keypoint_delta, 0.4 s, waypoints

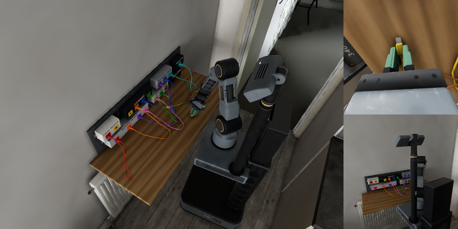R 152 1180 1024, -33 90 -27, -64 0 77, 14. Base. Camera 2099, 0 76 65, 100 0 0

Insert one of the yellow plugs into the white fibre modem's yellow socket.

R502450501486500514506500495 B500500500
